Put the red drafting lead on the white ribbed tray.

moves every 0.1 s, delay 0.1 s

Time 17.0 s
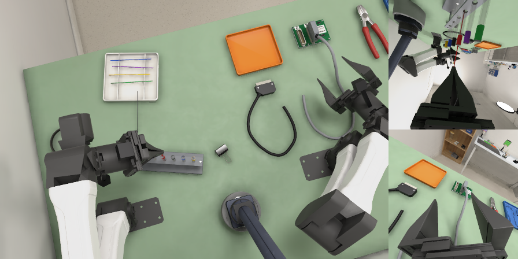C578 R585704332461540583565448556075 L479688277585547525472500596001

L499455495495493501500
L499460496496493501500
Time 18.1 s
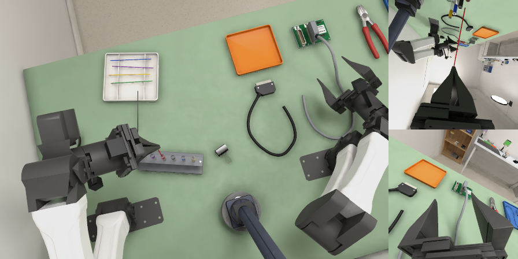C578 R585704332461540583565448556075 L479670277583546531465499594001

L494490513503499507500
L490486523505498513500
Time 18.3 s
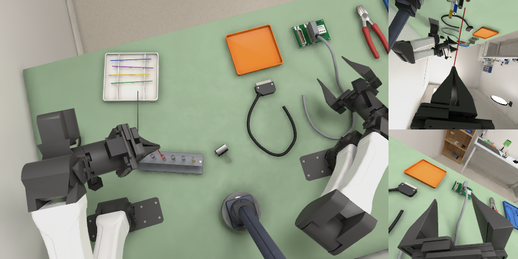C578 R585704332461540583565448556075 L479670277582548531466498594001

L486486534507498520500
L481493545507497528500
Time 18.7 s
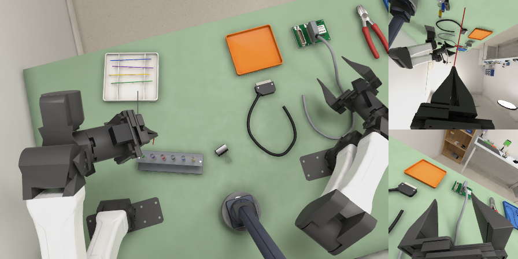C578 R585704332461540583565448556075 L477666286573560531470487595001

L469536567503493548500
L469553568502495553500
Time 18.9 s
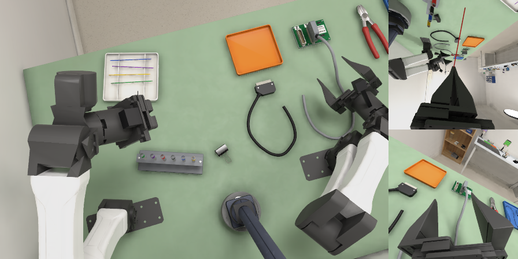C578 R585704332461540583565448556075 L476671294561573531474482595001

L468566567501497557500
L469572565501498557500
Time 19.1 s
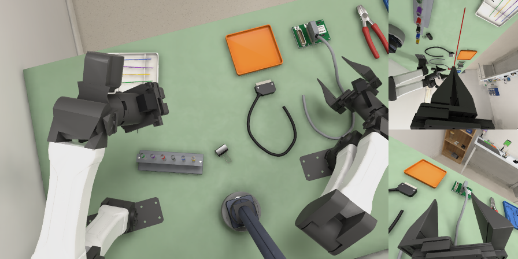C578 R585704332461540583565448556075 L474680302542586529480478595001

L471574562500498556500
L474568561501497552500
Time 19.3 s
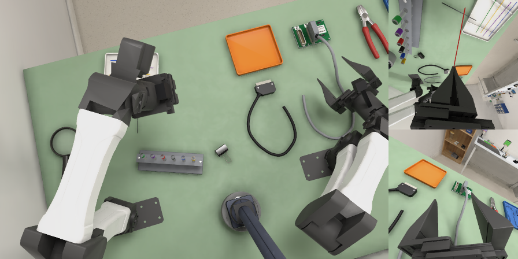C578 R585704332461540583565448556075 L471692310519595526487477596001

L478558562504496547500
L481553556505496542500
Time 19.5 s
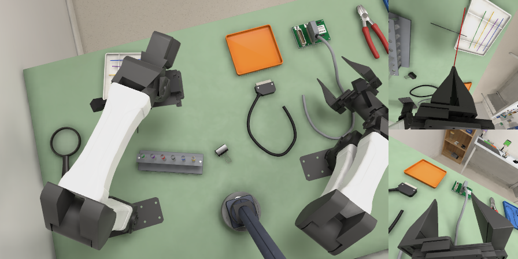C578 R585704332461540583565448556075 L469703318496597524493476597001

L484550548505497538500
L488542540504499533500
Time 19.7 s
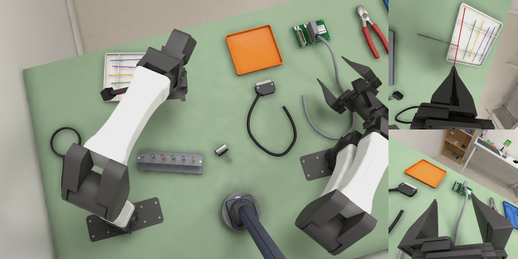C578 R585704332461540583565448556075 L467713324478595522497477597001

L492533533504501527500
L496522525504501520500
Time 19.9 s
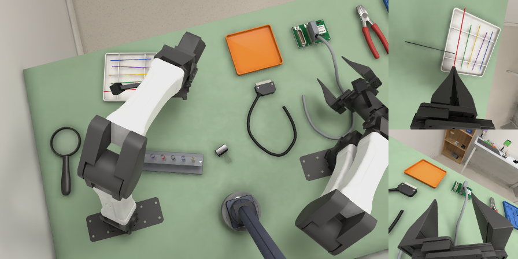C578 R585704332461540583565448556075 L466720328464591521501478598001

L499514518503501513500
L500506512
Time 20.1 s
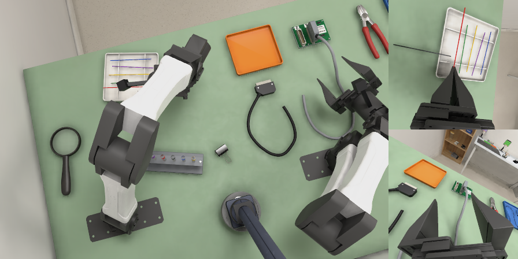C578 R585704332461540583565448556075 L465723330457588521503478598001

hold
hold
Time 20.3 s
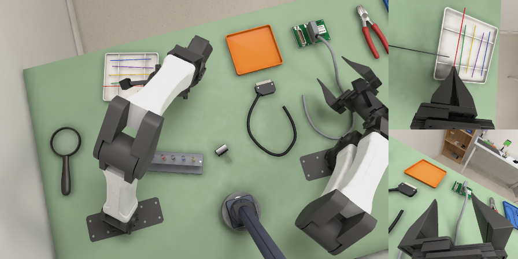C578 R585704332461540583565448556075 L465724330456587522504478597001

hold
L507509503500500498500
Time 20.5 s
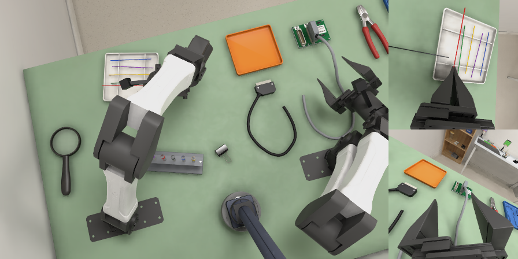C578 R585704332461540583565448556075 L465724331455587522504477597001

L510517500498501495500
L510523500497501494500
L508526499497501494500
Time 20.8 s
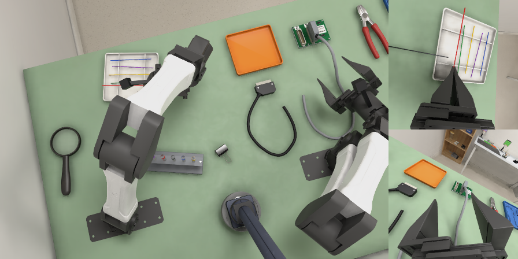C578 R585704332461540583565448556075 L465724331456587522504477597001

L504524497
L501521496496501498500
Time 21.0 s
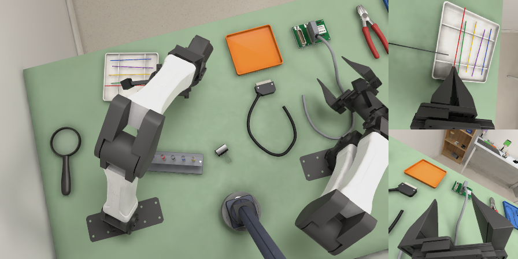C578 R585704332461540583565448556075 L466727331459588522503477597001

hold
L501512498
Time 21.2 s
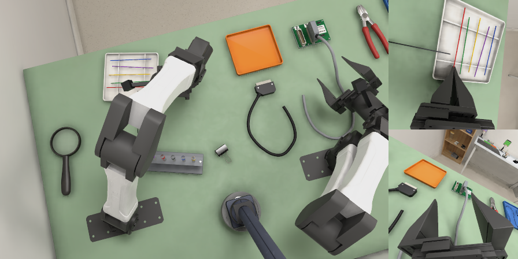C578 R585704332461540583565448556075 L466728331459589521503478598001

hold
hold
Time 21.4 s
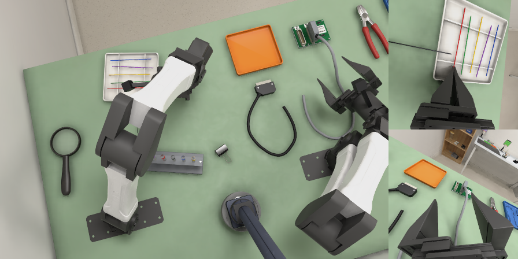C578 R585704332461540583565448556075 L466729331460589521503479598001

L501509498498501500510
L501509498498501500508
hold
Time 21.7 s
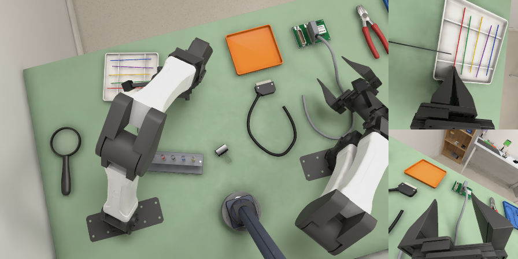C578 R585704332461540583565448556075 L466729331459589521504478598009

L500510497497500499500
L501503497498500499500
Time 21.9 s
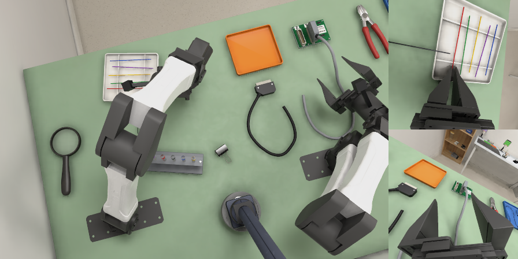C578 R585704332461540583565448556075 L466729331459589521504478598007

L503491496499499498500
L503480493
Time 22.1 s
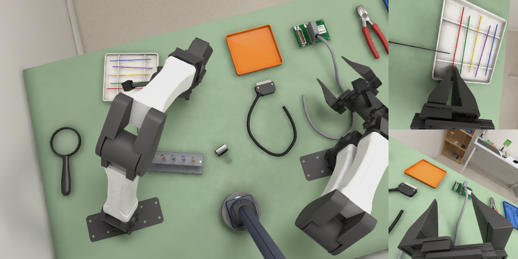C578 R585704332461540583565448556075 L466729331459589521504478598007

L502470489
L502458487500499498518
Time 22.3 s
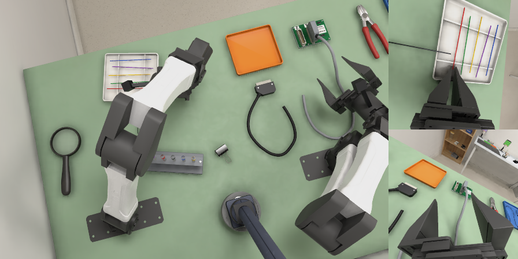C578 R585704332461540583565448556075 L466728330459589519503480598007

L502446487501499498500
L502442485501499498540
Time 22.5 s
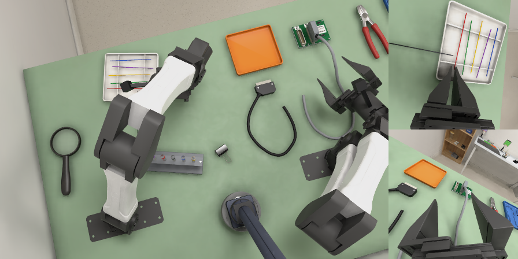C578 R585704332461540583565448556075 L466724328459589519503481598024

L501445482501499498535
L499455478500499499528
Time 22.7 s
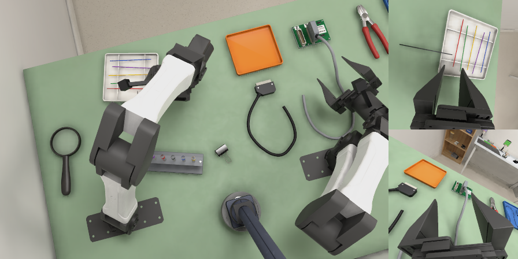C578 R585704332461540583565448556075 L466716327460589521503479598057

L498469475
L498480478498500500500
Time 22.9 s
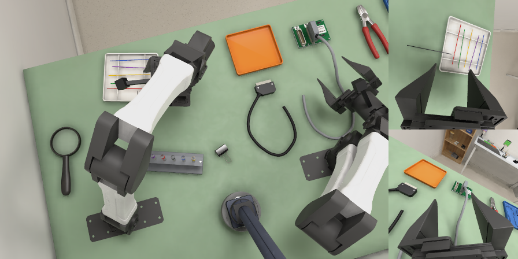C578 R585704332461540583565448556075 L466710325460589521503478598075

hold
hold
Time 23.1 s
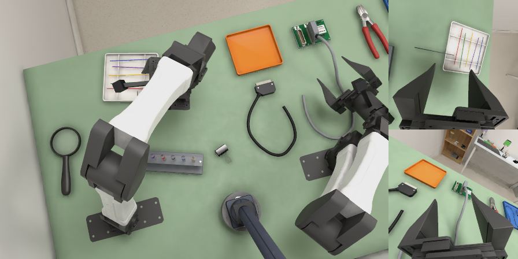C578 R585704332461540583565448556075 L466707322460589521503479598075

hold
L499499493
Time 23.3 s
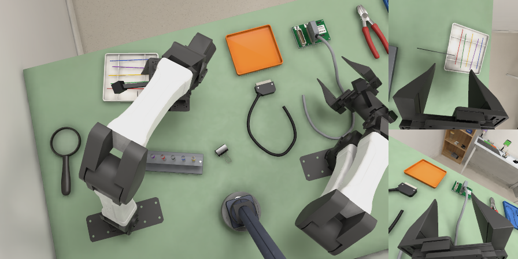C578 R585704332461540583565448556075 L466706322460589520503479598075

hold
hold
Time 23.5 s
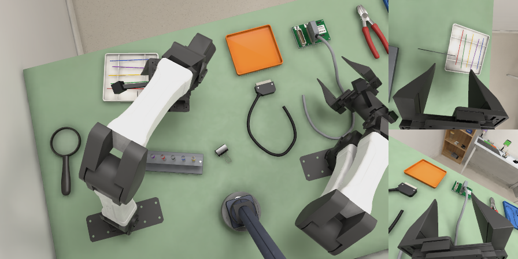C578 R585704332461540583565448556075 L465706321459589520503479598075

hold
hold
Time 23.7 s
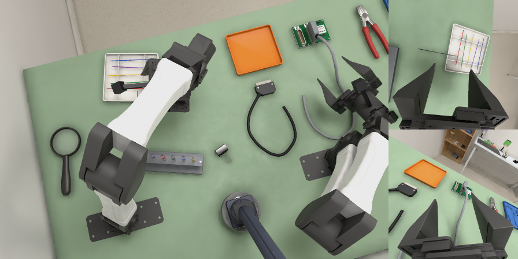C578 R585704332461540583565448556075 L465706321459589520503480598075

hold
hold
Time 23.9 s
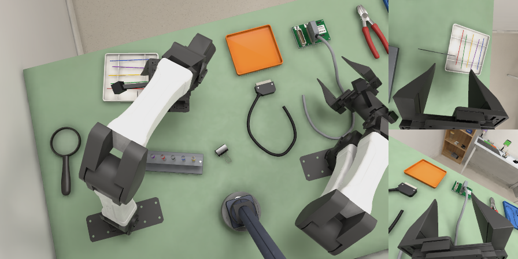C578 R585704332461540583565448556075 L465706321459589520503480598075

hold
